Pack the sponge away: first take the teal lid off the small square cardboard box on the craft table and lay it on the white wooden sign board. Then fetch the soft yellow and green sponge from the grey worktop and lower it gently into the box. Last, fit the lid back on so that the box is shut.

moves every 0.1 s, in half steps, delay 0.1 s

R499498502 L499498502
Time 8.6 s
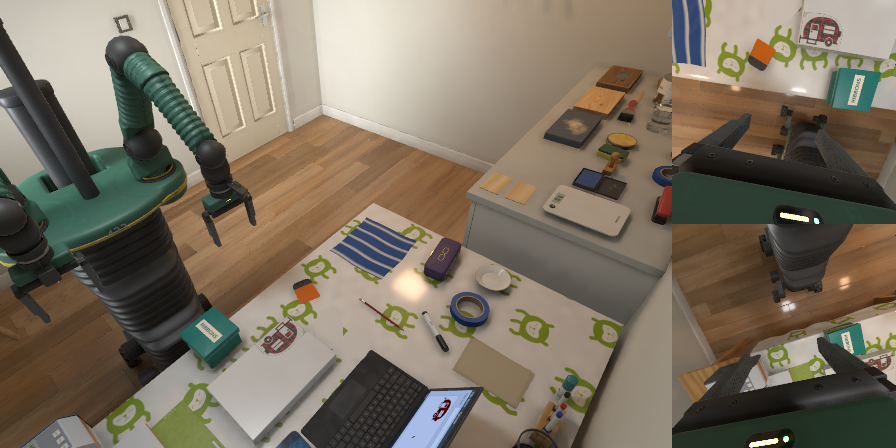C542 R335680392500600500573500569110e286571438 L415694461500600500427500431110e367576499

B501503499
B505510496
B510520492
L507500505 B515529488
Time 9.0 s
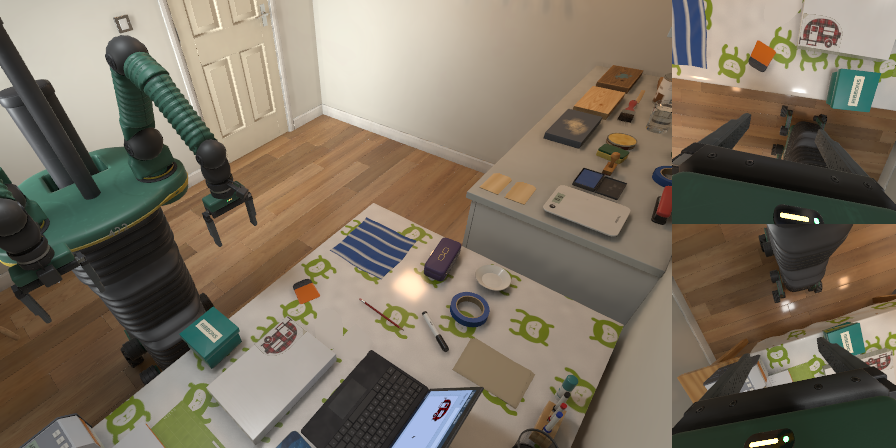C542 R336680392500600500573500568110e288571438 L416693461501600500427501432110e369576499

R512496508 B519538484
B522545481
B525550479
B528554478
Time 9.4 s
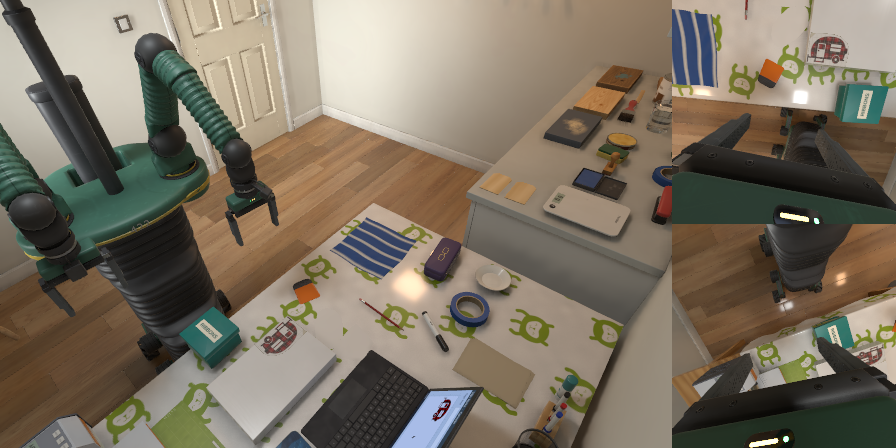C542 R348680395500600500576500565110e302571444 L432693460500600500424500435110e387576501

B530557477
B530558476
B529557476
B528554477
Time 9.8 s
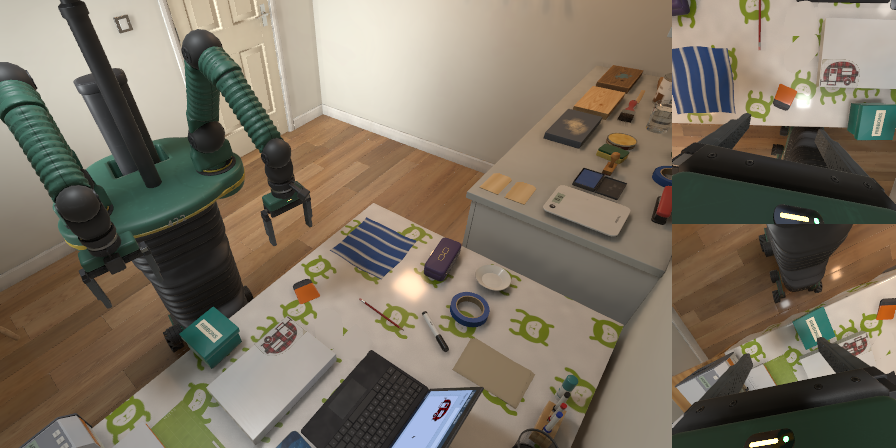C542 R371680399500600500581500558110e325571451 L459694458500600500419500442110e414576502

B526550479
B523545481
B520538484
B515530487
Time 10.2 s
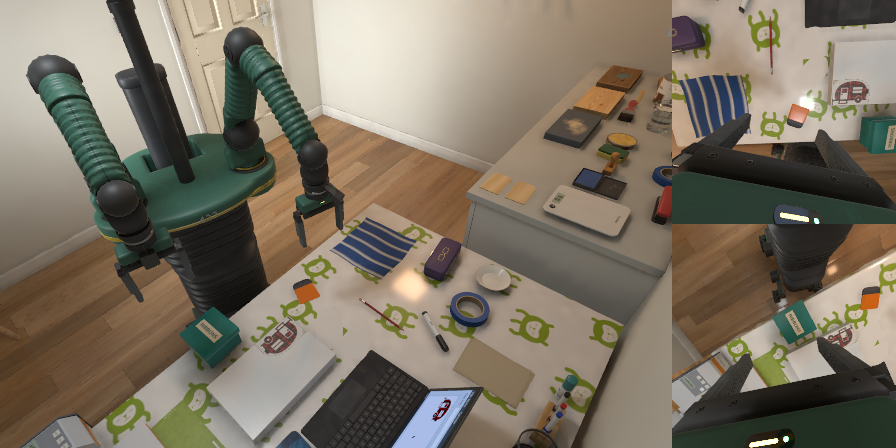C542 R389680402499600500585501553110e346571456 L480694454500600500415500447110e438576501

B510522491
B506512495
hold
hold
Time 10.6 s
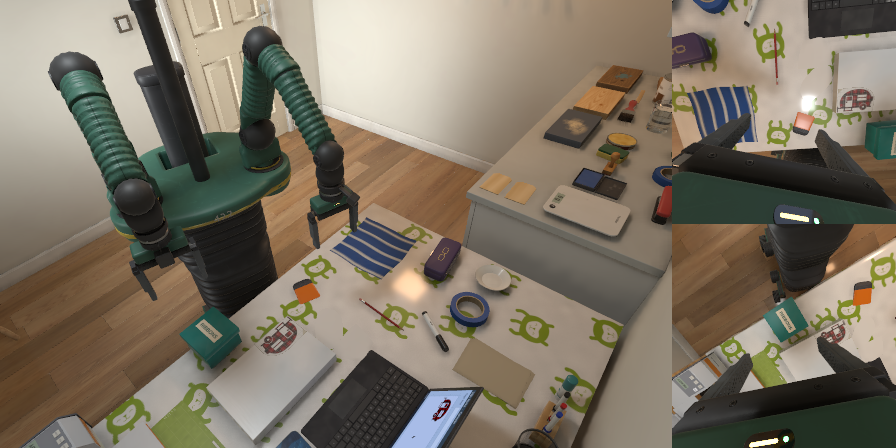C542 R395680402499600500586501551110e356571457 L488694452499600500414500449110e449575500

hold
hold
hold
hold
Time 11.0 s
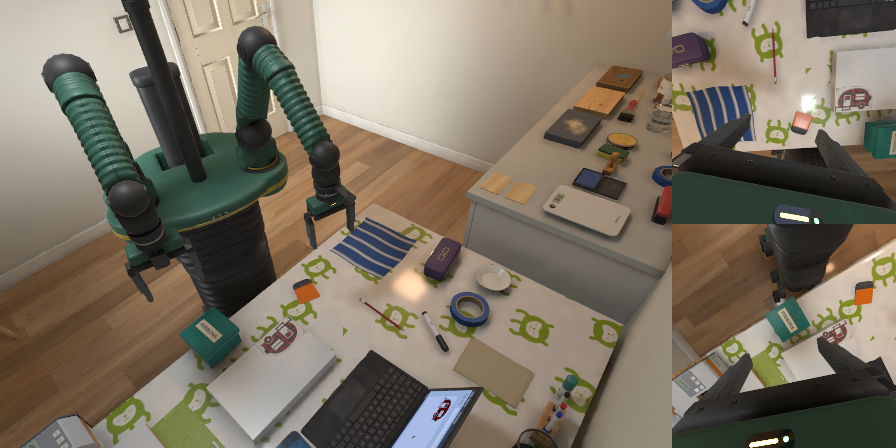C542 R393680401500600500586500551110e356571457 L486693452500600500414500449110e448576499

hold
hold
hold
hold
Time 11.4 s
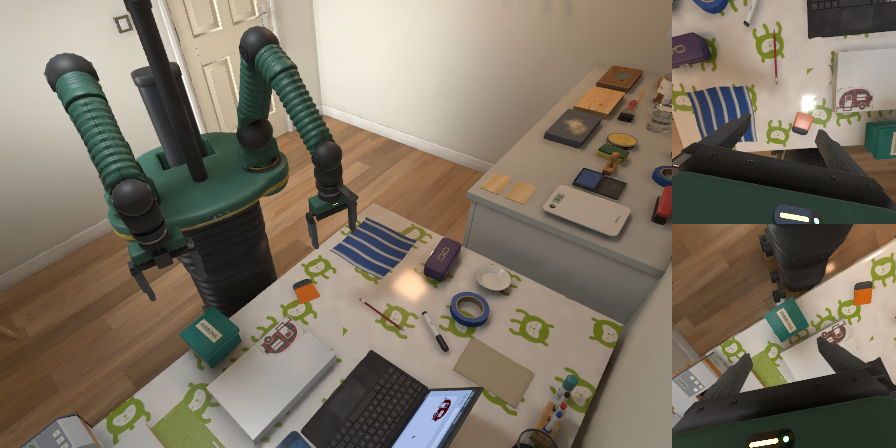C542 R394680402500600500586500551110e356571457 L487694452500600500414500449110e449576499

R496504499500492500500 L488500496500504500500
R496510499500484500500 L476506493500510500500
R492518497500476500500 L462512488500516500500
R489522495500468500500 L450516485500522500500
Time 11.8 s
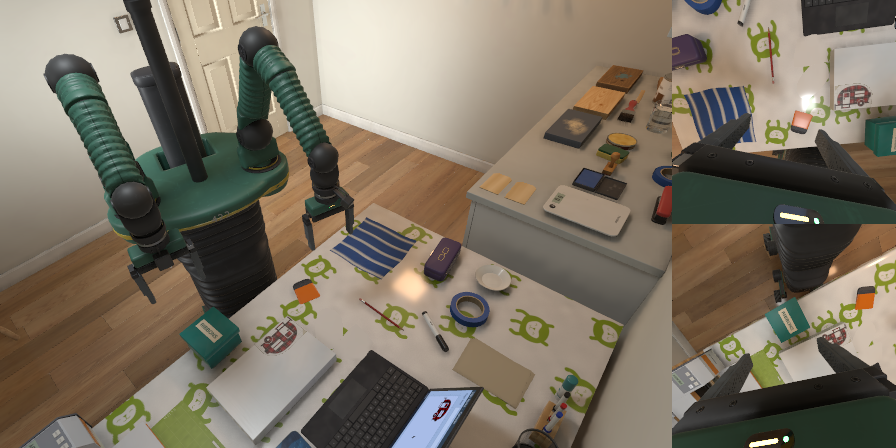C542 R394682401500600500582500558110e356571457 L484695451500600500412500453110e448576499

R489526495500464500500 L444516483500524500500
R489528495499462502500 L442518482501524498500
R489528495499462502500 L443518480500524500500
R489528495500462500500 L442518482502526501500
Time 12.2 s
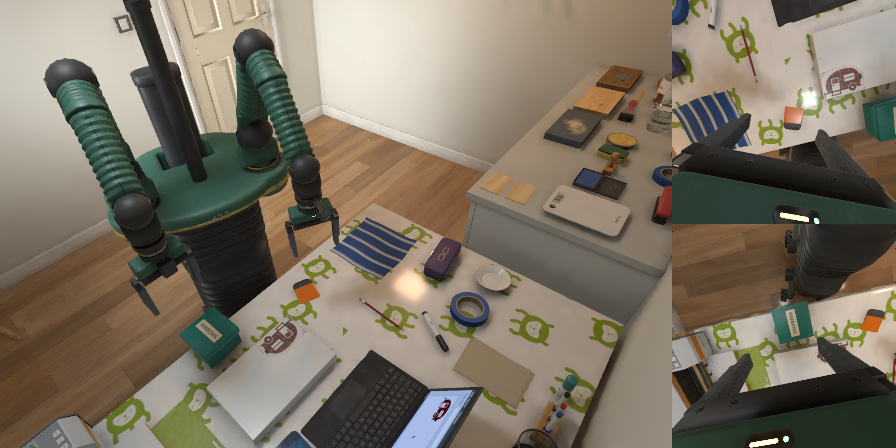C542 R392688400499600500563501578110e358573453 L472699447501600501405501469110e446576497

R489528495500460500500 L442518482500526500500
R489528495500460500500 L443518480500524500500
R488528496500462500500 L442518482500524500500
R489528495499462502500 L444518483500526500500
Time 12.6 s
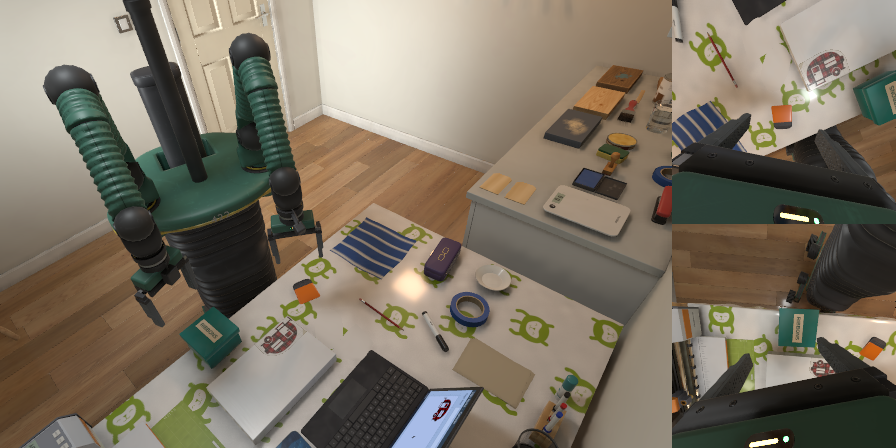C542 R390695399499600500538500593110e359574449 L460704443501600501401501488110e444577493

R489528495499462502500 L444518483500526500500
R489526495500462500500 L442518482502524501500
R489528495500462500500 L443518480502524501500
R490528493498462499500 L443518480500526500500
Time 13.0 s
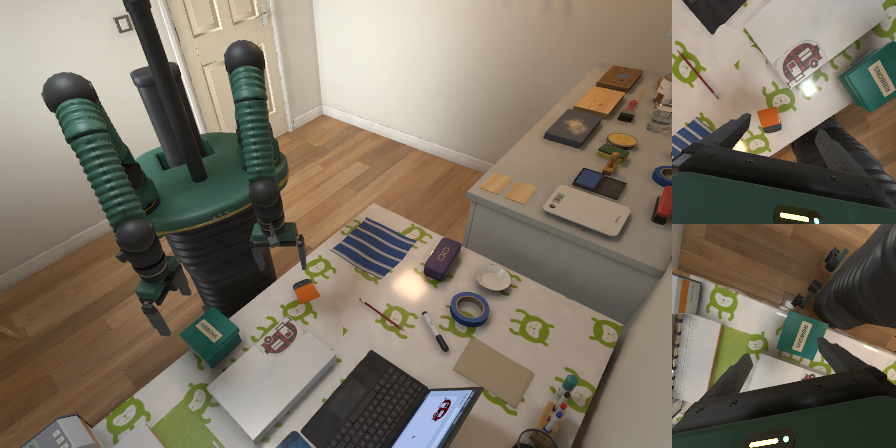C542 R387701397498600500510500599110e360576444 L448708439501600502400501506110e442579488

R491528496500462500500 L445518481500526500500
R491526496499462502500 L444518483500524500500
R491528496499462502500 L444518483499524502500
R489528495500462500500 L444518483499526502500
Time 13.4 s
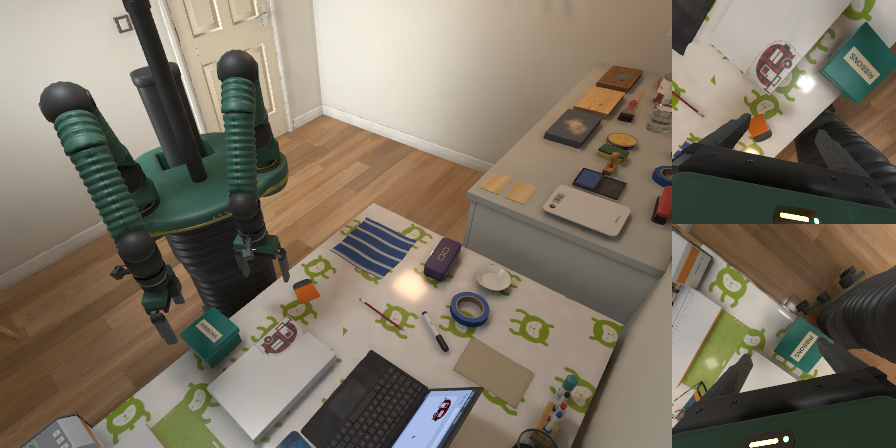C542 R385708396498600499481501598110e360579439 L436713434501600503403501525110e438582482

R489528495500462500500 L445518481500526500500
R491526496499462502500 L445518481500524500500
R491526496499462502500 L445518481500524500500
R491528496500462500500 L444518483500524500500
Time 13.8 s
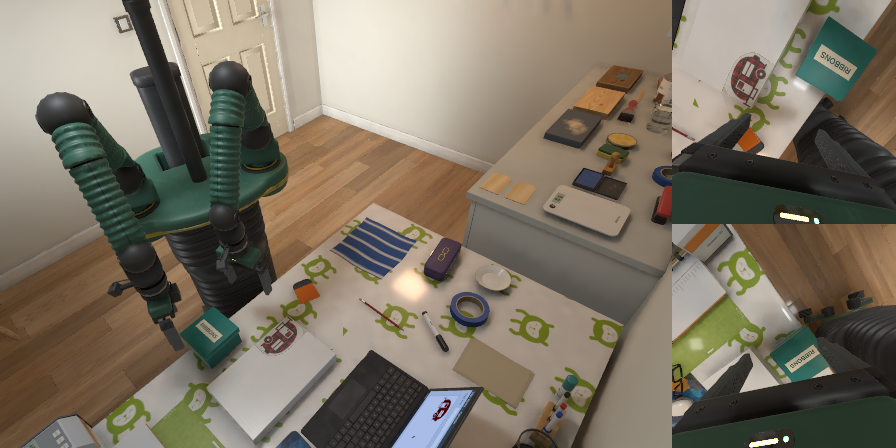C542 R383714394497600499457500590110e360582434 L426717430502600503409500540110e434586476

R492528494500462500500 L444518483500524500500
R492526494498462499500 L446518482499524502500
R492522497500468500500 L454514485499522502500e497524476
R494516498499476502500 L464510489500516500500e502522480
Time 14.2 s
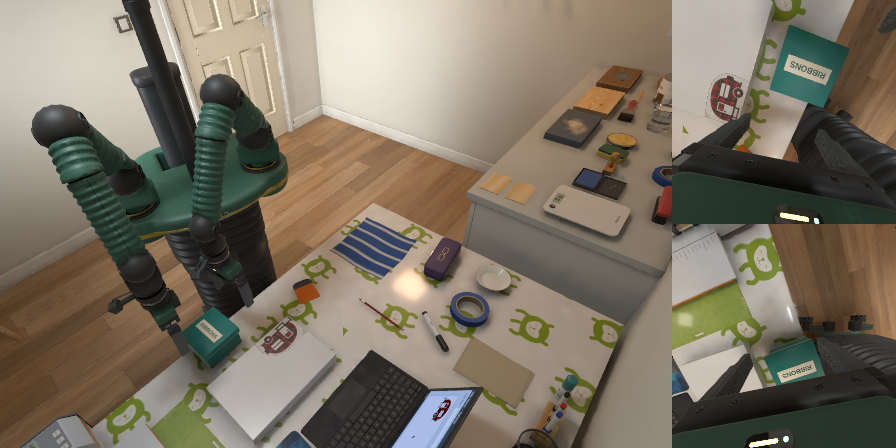C542 R381721393498600498431500573110e359586428 L413722426502600503419500558110e429591470

R497508501499484502500 L479506495500510500500e502516487
R499504502498490499500 L487502498499506502500e503510492
hold
R501498503500498500500 L499498502500502500500
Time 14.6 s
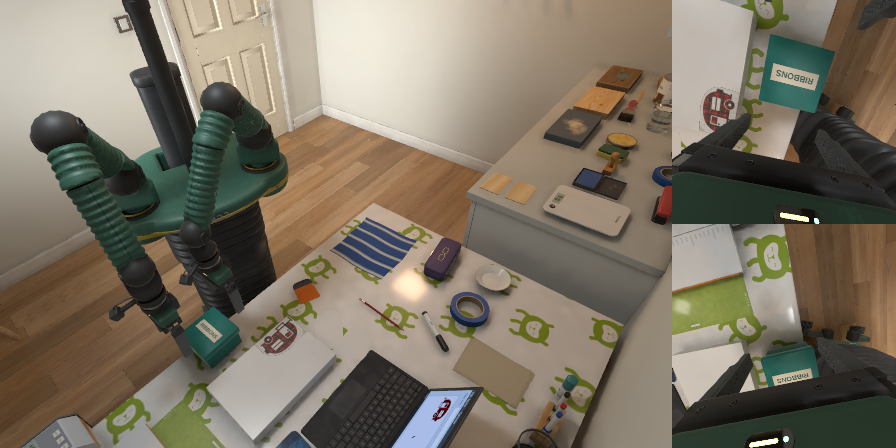C542 R380724392498600497424500565110e358587426 L408723424502600503423500564110e429595467

L499498502
hold
L501498503
hold
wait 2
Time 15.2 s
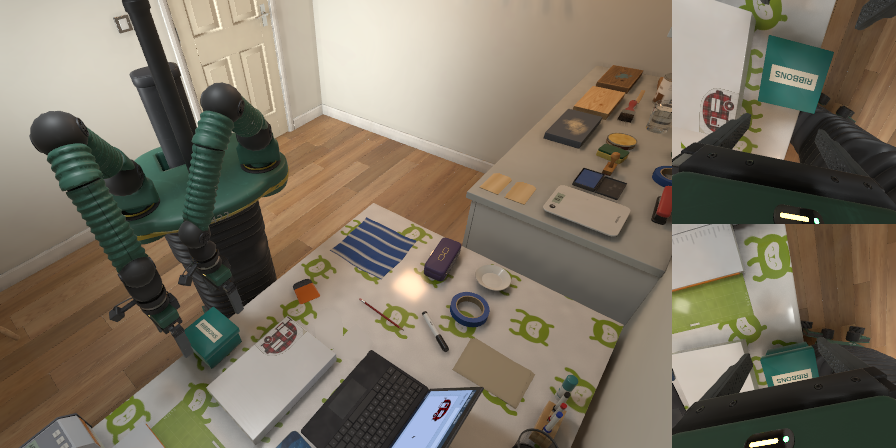C542 R381724392498600498423500564110e358588426 L408724424502600503423500564110e429595467

R499496504 L502496504
R501494506 L501494506
hold
hold
hold
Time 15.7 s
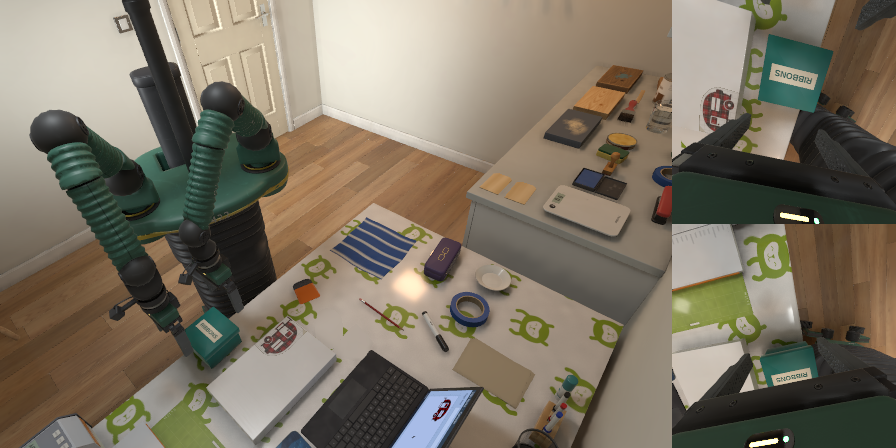C542 R381723392498600498423500564110e358587426 L408723425502600503423500564110e429594467

R501510503500500500496 L502512501500500500496
R502526504500500500489 L502528501500500500489
R504542505 L502542501e503530475
R507550505499500502495 L500550500499500502495e500536471
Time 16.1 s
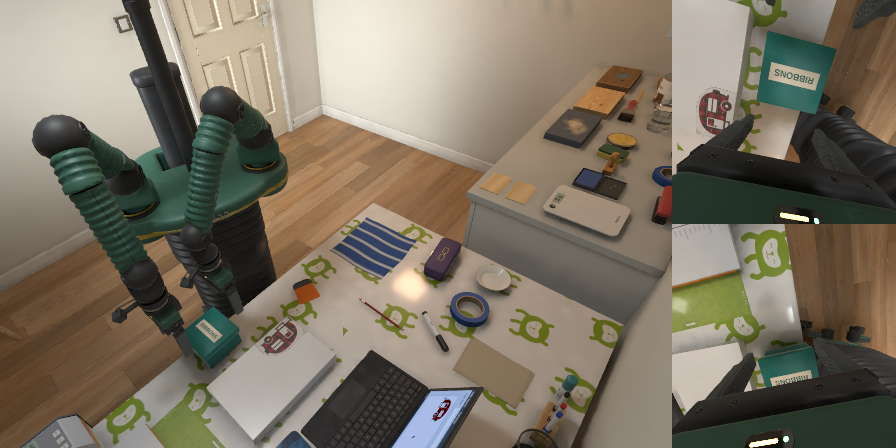C542 R381727393498600498423500564099e359589424 L408727424502600503423500564099e429596465

R505554506 L500554500e500540471
R505548506 L499550502498500499500e504540473
R506534509498500499500 L497536498
R505520511 L493522495
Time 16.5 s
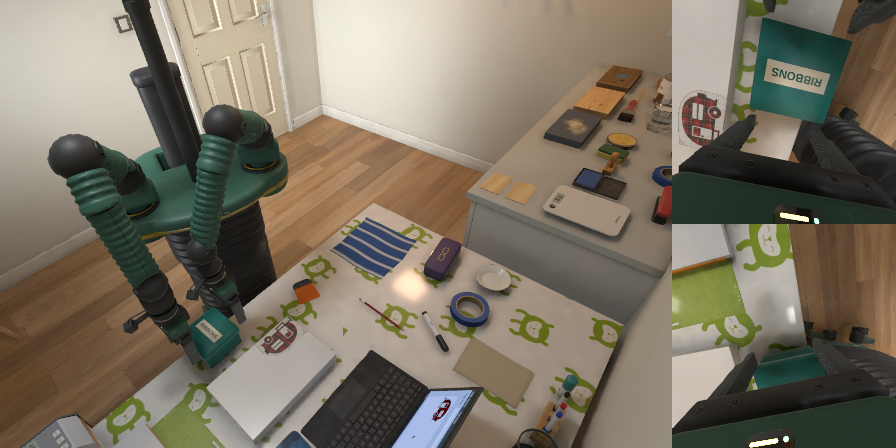C542 R382738393497600498423499564094e366597419 L408738424502600503423500564094e429605459

R506508509 L495508497
hold
R501496503
hold
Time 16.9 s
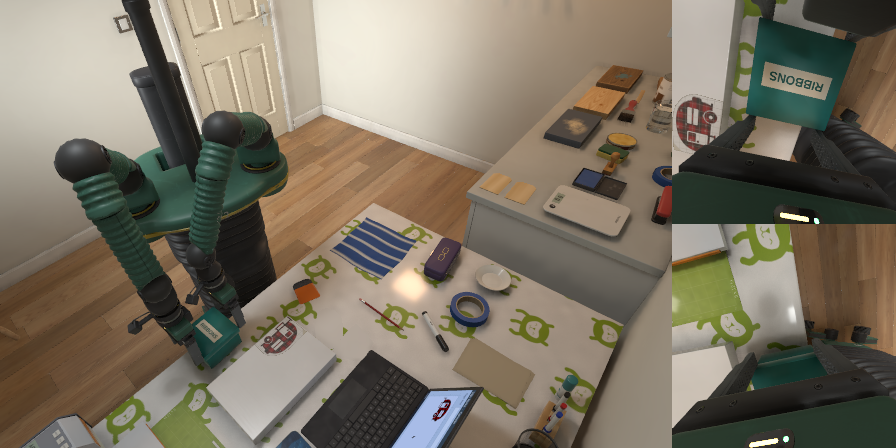C542 R383741394498600497423500564094e368599418 L407741423503600503423500564094e429607458

hold
R502498504 L498498499
R503498507 L497498498
R504496508 L497496498
R504496508 L497496498
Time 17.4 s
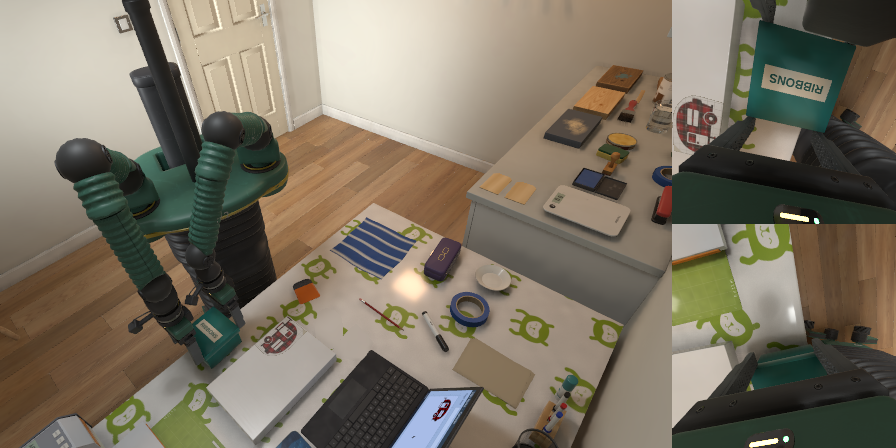C542 R383741395498600497423500564094e369599418 L406741423503600503423500564094e428608457

R506496509 L495496497
hold
R505498506
R504498505 L497496498
R503492507 L497490498
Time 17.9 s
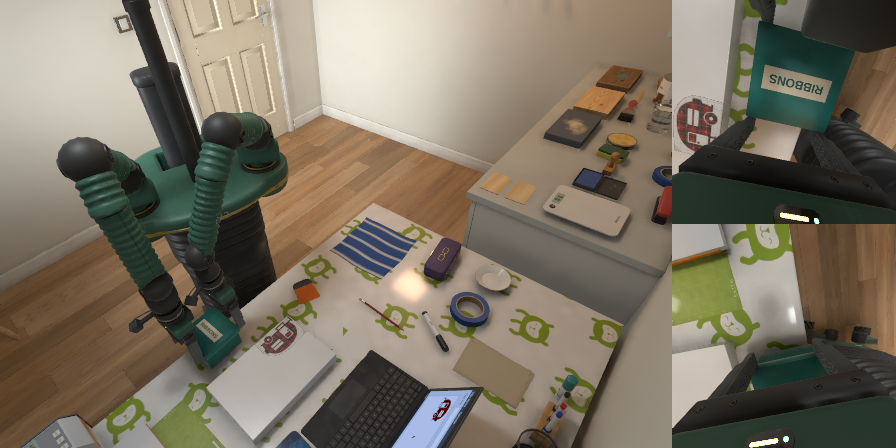C542 R383741395497600497423500564094e369599419 L406741423503600504423500564094e428608457

R504484508 L496482499
R504474508 L496472499
R505464506 L497464498
R505458506 L495458497
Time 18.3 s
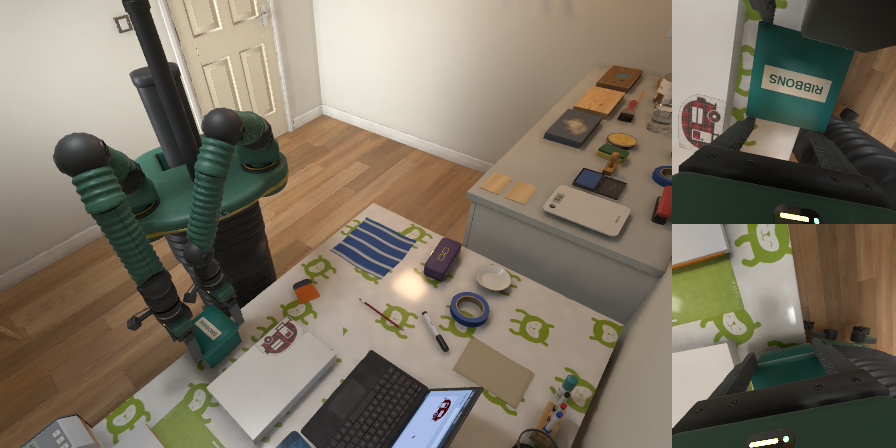C542 R383737395497600497423500564094e368597420 L406738423503600503423500564094e429606458

R504458508 L495456497
R504464508 L494462498
R504474508 L495472497
R505484506 L495484497
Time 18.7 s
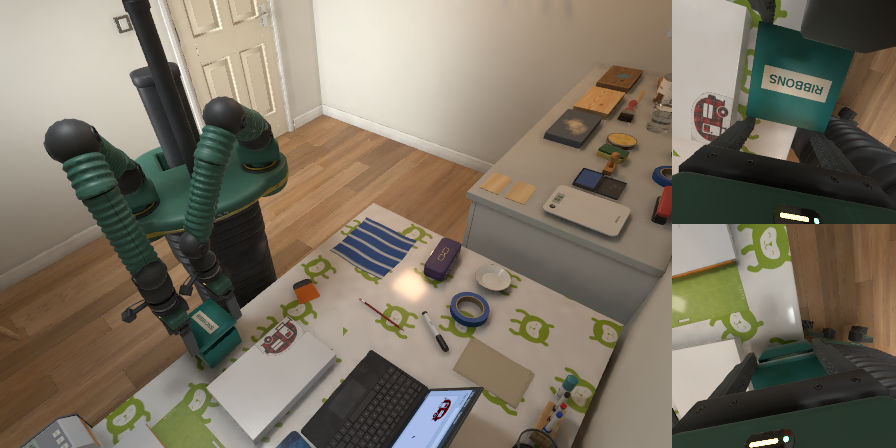C542 R383730395497600497423500564094e364591424 L406730423503600503423500564094e430601462

hold
hold
hold
R515496496 L506496487
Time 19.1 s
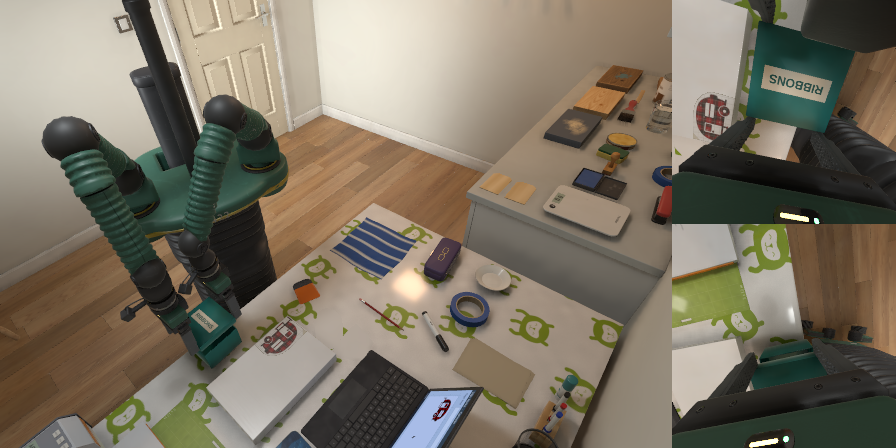C542 R383729395497600497423500564094e364590425 L407729423503600504423500564094e430600462

R529496483 L521496473
R544498467 L536496459
R556500458 L547496450
R562498453 L551496443
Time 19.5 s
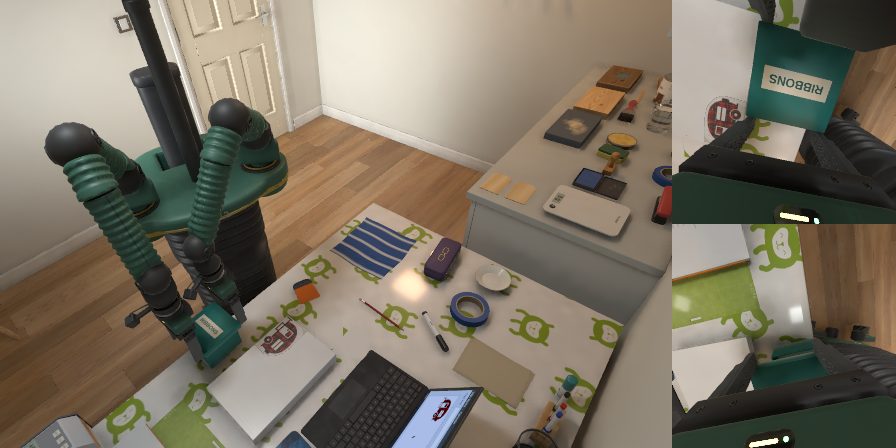C542 R387729390497600497424500564094e365593423 L411729418503600503424500564094e433602461

R563496451 L553496442
R563496451 L554496443
R563496451501500496500 L554496443499500502500
R563498451 L554496440
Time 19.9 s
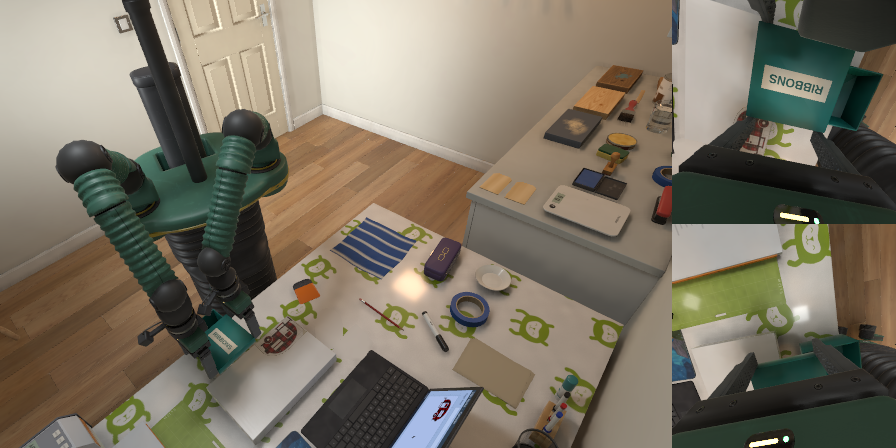C542 R401729377497600498424499564094e369600418 L424729405503600504424500564094e440608459

R563500451 L553498442
R561508454 L550506445
R553520462 L543518452
R538538477 L527536468
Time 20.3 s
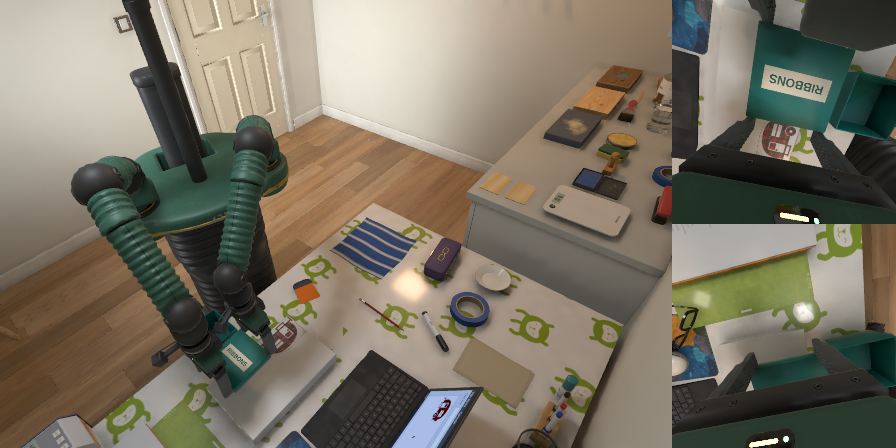C542 R411730367497600498424499565094e373610413 L435730395503600504424500565094e445617455

R521550490 L513550482
R511554502 L500552493
R505548506 L495548497
R505536506 L496536499
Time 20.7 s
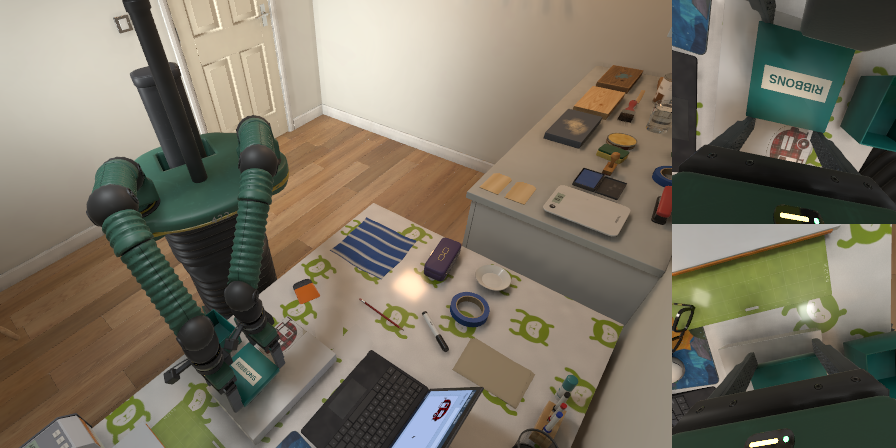C542 R415740363497600498424499565094e377621409 L439740390503600504424500565094e446627452

R505522506 L496522499
R505510506 L496508499
L496500499
R504498508
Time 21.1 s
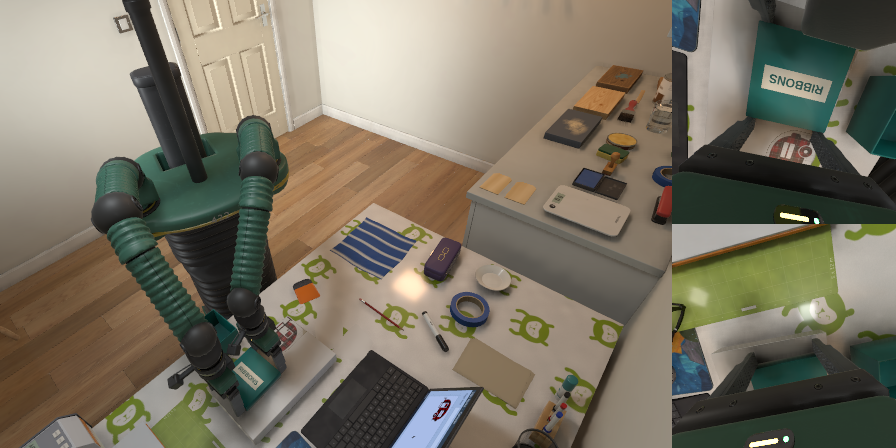C542 R415746363498600498424500564094e378625408 L439746390503600504424500564094e445631451

hold
R504496505 L496494499
R500484500 L501482506
R493464495 L506464512
R486434493 L515434517500498500500
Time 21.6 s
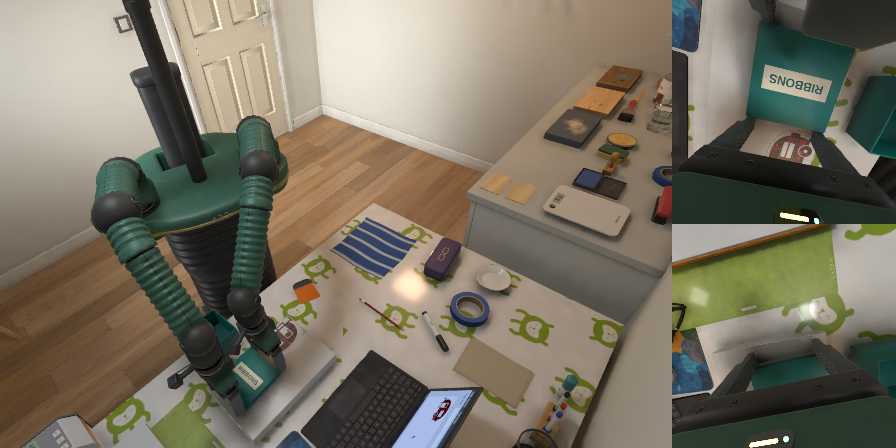C542 R416745363498600498423500564094e378625408 L439745390503600503424500564094e445630451

R481412496500500500503 L518412523500494500497
R462414505500500500503 L535410537500484500500
R442430513500500500503 L558424553500474500496
R429444519 L573436563500468500500e545436551
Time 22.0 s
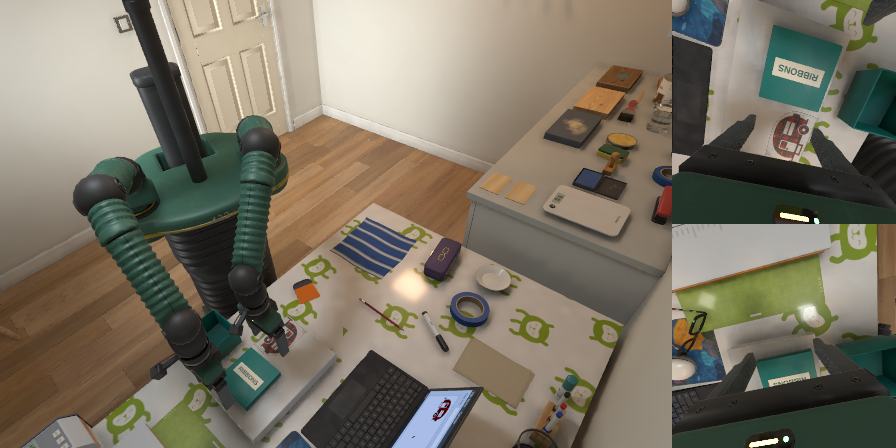C542 R411730361499600497423501564097e372613411 L444730395503600503420501560094e449615457

R423452520 L578444566500466500500
R420456520 L579448569502464501500
R420456520502500501504 L579448569502462501496
R420456520 L580448567500462500500
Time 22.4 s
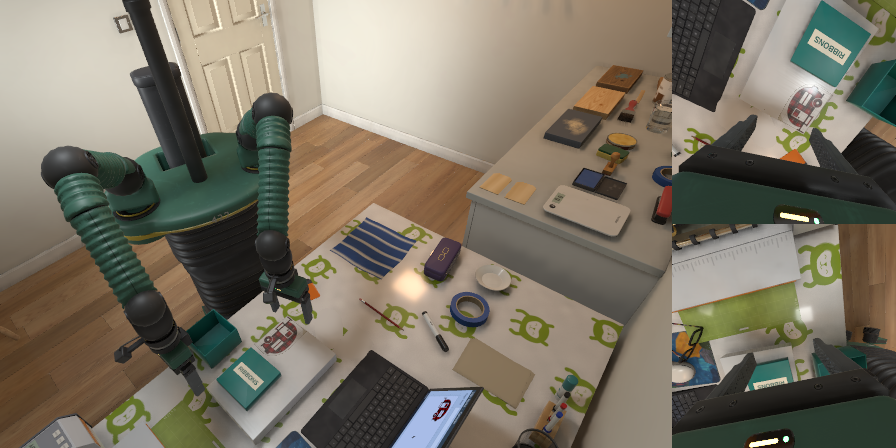C542 R397721365499600497423501564098e361599415 L458719406502600502409501542090e457601469

R420456520 L580448567500464500500
R420456520 L577448568500464500500
R420456520502500501504 L577448568500464500496
R421456519 L578448566501464498500
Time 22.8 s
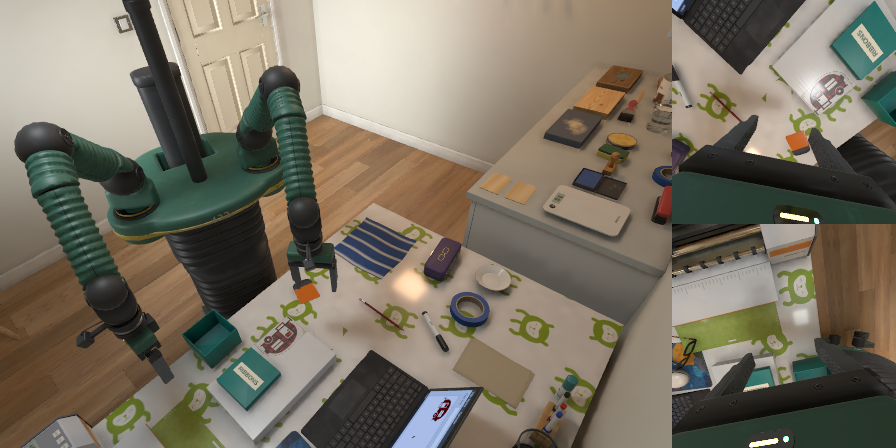C542 R380712369499600497423501564102e350589422 L475708420501600502401501516087e461591481

R423456520 L578448566501464498500
R423456520 L577448568500464500500
R420456520500500500504 L578448566500464500496
R423458520 L575450564500466500500
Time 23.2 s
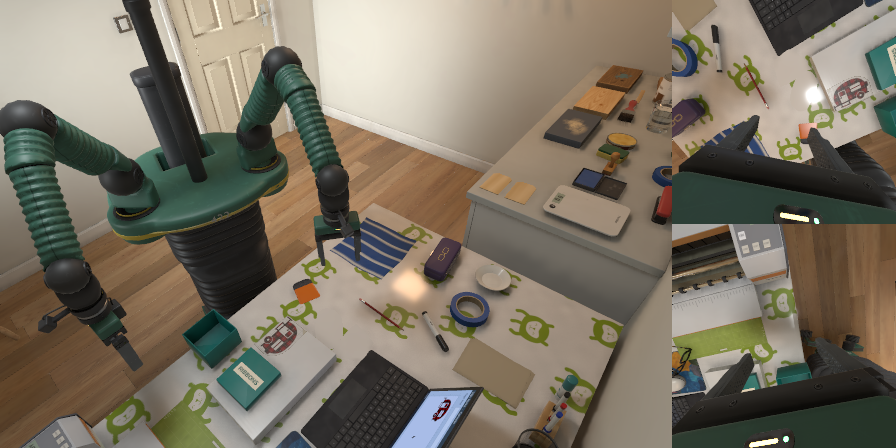C542 R363703372499600498423500564106e342582430 L491697434501600502401501488083e462584493

R431460518 L568454559500468500500
R447470514 L553464546500476500500
R463478508 L537476531500484500500
R481488504 L519488515
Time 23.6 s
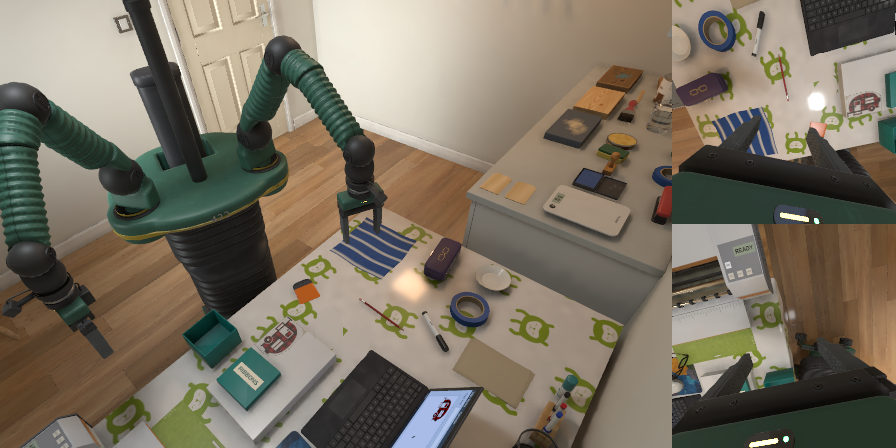C542 R347694377499600497423501564110e336577439 L508687447500600502407501463079e463582500

L504494505501496498500
L499498502
L499498502500500500500
hold
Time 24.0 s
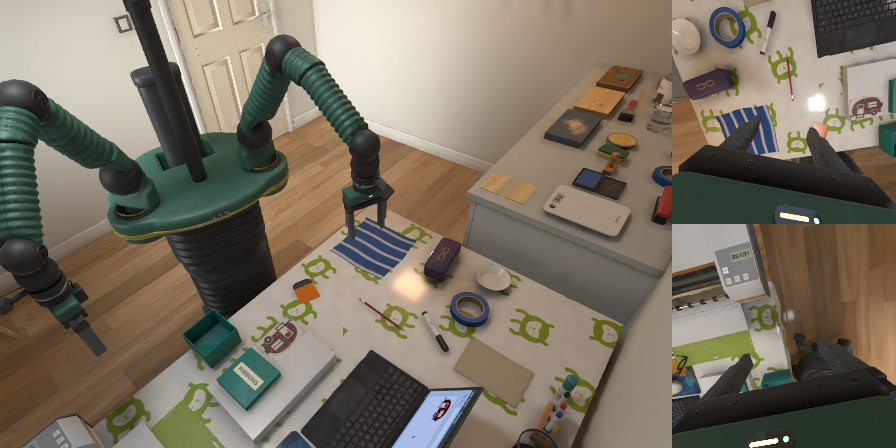C542 R344693377499600498423500564110e336577440 L510686449500600502409501459079e463581500

hold
hold
hold
R499498502 L497498501
hold
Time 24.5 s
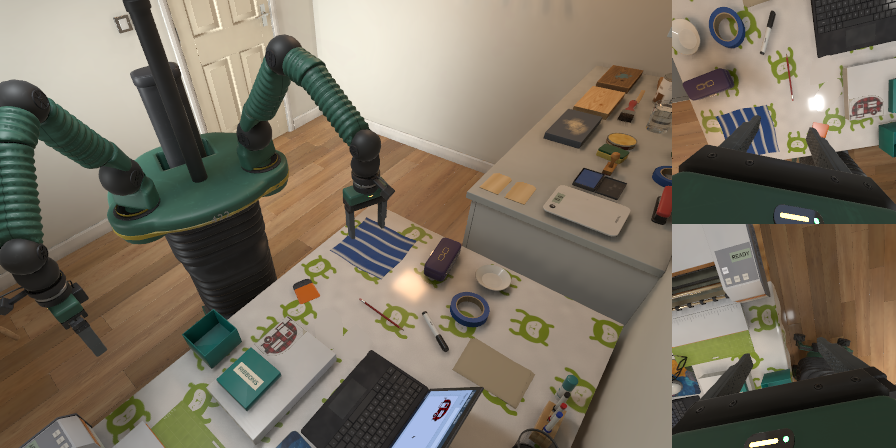C542 R344693377499600498423500564110e336577440 L510686449500600502409501460079e464582500

L497496501
hold
hold
hold
B499501500
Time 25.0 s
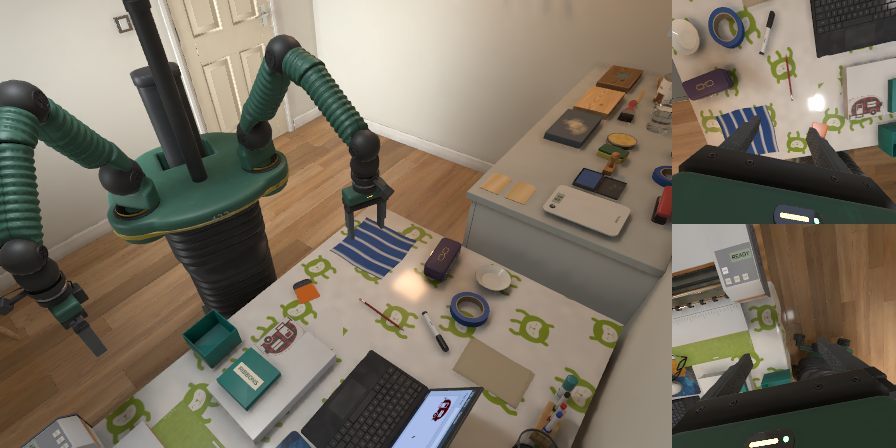C542 R344693377499600498423500564110e336577440 L510685449500600502409501460079e463581500

B497504498
B493508496
L501498506 B490512495
B486515493
